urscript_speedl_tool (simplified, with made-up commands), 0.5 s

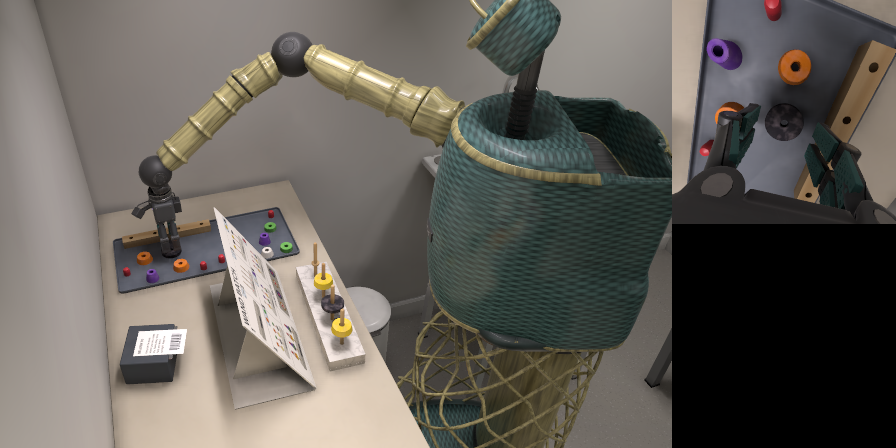R -473 1121 1365, 0 100 0, -36 0 93, 69. Base. Camera 2058, 1 61 79, 100 -1 0

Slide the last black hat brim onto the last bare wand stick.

speedl(in_tool([0.001, 0.000, 0.061, 0.00, 0.00, 0.00]), a=5)
rq_move(97)
set_base([0.000, 0.000, 0.000])
